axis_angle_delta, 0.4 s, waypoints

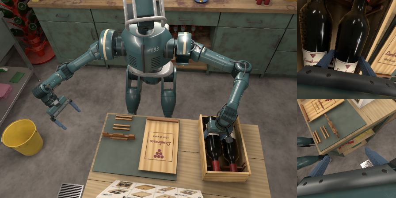R 466 -350 168, 19 54 -82, 94 -33 0, 110. L 460 394 99, 1 -16 -99, 8 -98 16, 76. Base. Camera 1056 194 1158, -60 -12 -79, -13 99 -5

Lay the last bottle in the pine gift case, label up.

right position: -0.1 -0.1 0.0; rotation: 0.41 -0.91 0.05 0.1
left position: -0.1 -0.3 -2.3; rotation: -0.76 -0.47 -0.45 0.1; gripper: 6.6
base: 0.0 0.0 0.0
